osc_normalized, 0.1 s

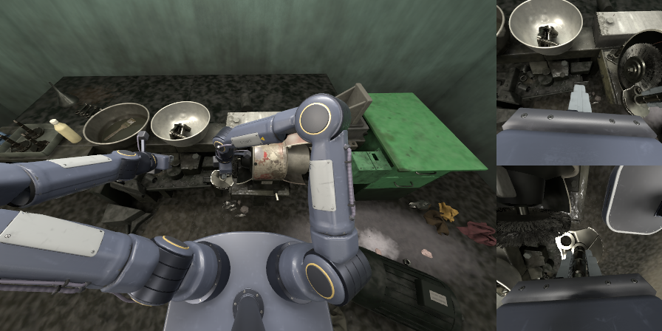R 430 111 214, 1 15 -99, -98 -17 -4, 24. L 452 326 296, 66 -12 -74, -18 -98 1, 0. Base. Head 0 56. Camera 44 2 849, 56 0 -83, 0 -100 0

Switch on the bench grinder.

[0.000, 0.000, 0.000, 0.000, 0.000, 0.000, 1.00, 0.000, 0.000, 0.000, 0.000, 0.000, 0.000, 1.00, 0.000, 0.000, 0.000, 0.000, 0.000]
